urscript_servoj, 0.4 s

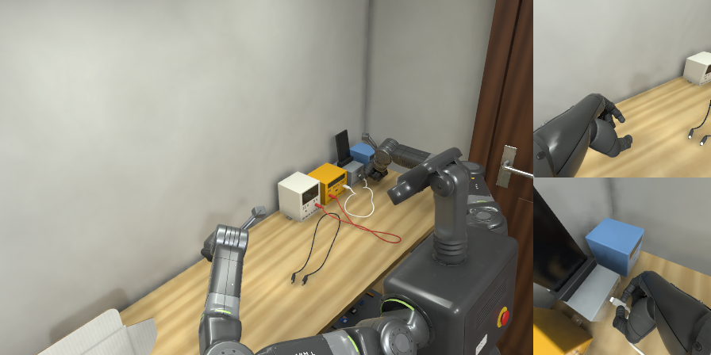R joints 83 61 -75 60 65 -59 97, 645 -557 30, 46 36 -81, 19 -93 -30, 1, tips 19 34 107, 18 56 109, 6 45 62, -10 43 56, -22 42 51. L joints 144 67 -119 117 92 -53 58, 491 226 233, 8 -37 -93, -100 1 -9, 14, tips 15 -27 124, 15 -68 125, 6 -43 74, -10 -40 66, -22 -39 60. Torso joints 209. Base. Camera -257 757 1012, 64 -57 -52, -70 -71 -7
servoj([1.4497, 1.0580, -1.3167, 1.0404, 1.1345, -1.0287, 1.6949]) # right
rq_move(252) # right
set_thumb([0.019, 0.034, 0.107]) # right
set_index([0.018, 0.056, 0.109]) # right
set_middle([0.006, 0.045, 0.062]) # right
set_ring([-0.010, 0.043, 0.056]) # right
set_little([-0.022, 0.042, 0.051]) # right
servoj([2.5128, 1.1737, -2.0758, 2.0382, 1.6083, -0.9229, 1.0085]) # left
rq_move(218) # left
set_thumb([0.015, -0.027, 0.124]) # left
set_index([0.015, -0.068, 0.125]) # left
set_middle([0.006, -0.043, 0.074]) # left
set_ring([-0.010, -0.040, 0.066]) # left
set_little([-0.022, -0.039, 0.060]) # left
set_torso([0.209])
set_base([0.000, 0.000, 0.0000])

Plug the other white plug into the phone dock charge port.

servoj([1.4698, 1.0402, -1.3568, 1.0805, 0.9921, -1.0653, 1.7475]) # right
rq_move(255) # right
set_thumb([0.020, 0.048, 0.098]) # right
set_index([0.020, 0.046, 0.103]) # right
set_middle([0.006, 0.045, 0.063]) # right
set_ring([-0.011, 0.042, 0.056]) # right
set_little([-0.021, 0.041, 0.051]) # right
rq_move(217) # left
set_thumb([0.015, -0.026, 0.124]) # left
set_index([0.014, -0.068, 0.125]) # left
set_little([-0.021, -0.039, 0.059]) # left
